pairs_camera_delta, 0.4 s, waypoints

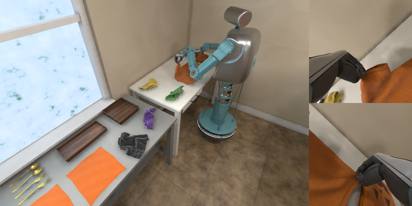R 484 -554 1987, -10 68 72, -79 -50 36, 0, tips 16 44 122, 22 54 124, 5 52 123. L 256 -446 1759, -10 68 73, 79 50 -36, 0, tips 17 -43 123, 21 -55 125, 6 -50 123. Base. Camera 1759, -4 -76 -65

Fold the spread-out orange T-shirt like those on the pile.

R: position x=+13 y=+3 z=-11 rotation rx=+1.7 ry=-1.5 rz=+1.7 thumb thumb_x=+5 thumb_y=+31 thumb_z=-18 index index_x=-3 index_y=-24 index_z=-13 middle middle_x=+0 middle_y=-9 middle_z=-5 | L: position x=+32 y=+8 z=-25 rotation rx=+1.6 ry=-1.3 rz=+1.5 thumb thumb_x=+4 thumb_y=-33 thumb_z=-19 index index_x=-2 index_y=+27 index_z=-14 middle middle_x=-1 middle_y=+9 middle_z=-5
